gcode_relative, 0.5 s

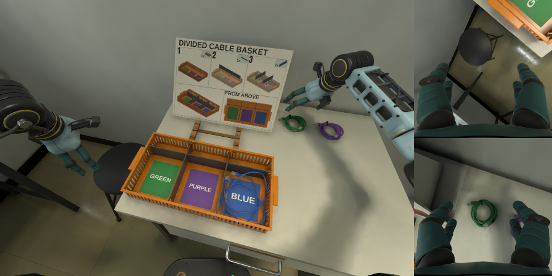R 652 -362 869, 40 4 -92, 9 -100 -1, 101, tips 18 -59 132, 19 59 131, -19 59 131, -19 -59 131. L 420 340 911, 30 9 -95, -88 -35 -31, 112, tips 19 66 131, 19 -66 131, -19 -67 131, -19 66 131. Base. Head 0 52. Camera 129 0 1324, 62 0 -79, 0 -100 0

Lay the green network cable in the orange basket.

T1 G91 G1 X1.0 Y-0.1 Z0.0 A0.0 B0.0 C0.0 S102.0
